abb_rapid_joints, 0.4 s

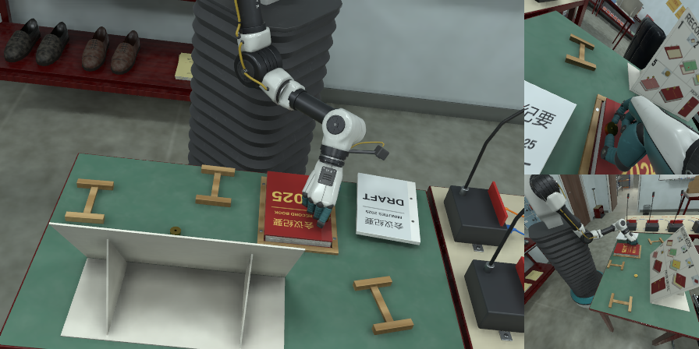R joints 15 2 77 -32 -76 69, 481 -332 24, 0 1 -100, 41 -91 -1, 10, tips 18 30 106, 18 64 107, 6 44 63, -10 42 57, -22 41 51. Torso joints 430. Base. Camera 942 -1206 991, -45 60 -66, 74 67 11
MoveAbsJ [14.6,1.6,76.6,-32.1,-76.5,69.3], vmax, fine, tool0;
g_MoveTo 9.9;
Set_thumb [17.7,29.5,105.9];
Set_index [17.7,64.3,107.3];
Set_middle [6.3,44.4,63.1];
Set_ring [-10.3,41.7,56.6];
Set_little [-21.8,41.5,51.3];
Set_torso [429.9];
Set_base [0.0,0.0,0.0];

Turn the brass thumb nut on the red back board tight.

MoveAbsJ [33.0,-0.3,48.7,-32.3,-99.3,118.5], vmax, fine, tool0;
g_MoveTo 0.0;
Set_thumb [17.7,34.0,104.0];
Set_index [18.5,59.0,105.3];
Set_middle [6.3,43.9,63.4];
Set_ring [-10.1,42.6,55.7];
Set_little [-21.4,41.4,51.4];
Set_base [0.0,0.2,0.0];
